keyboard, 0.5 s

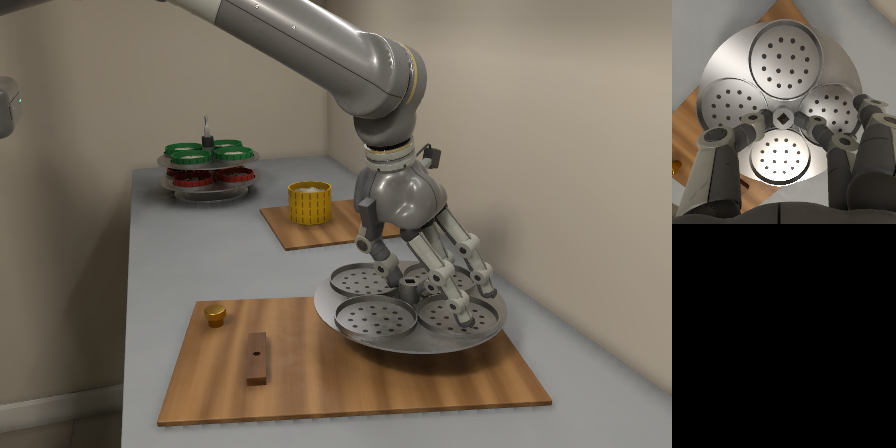R 97 329 714, 18 96 21, 76 0 -65, 24, tips 0 -26 176, 30 98 174, 0 22 178, -30 99 174. Base. Camera 434, 0 33 94, 100 1 0

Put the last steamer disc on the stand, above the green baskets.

> a36 r38 w65 q2 x15 ring 0 -2 1
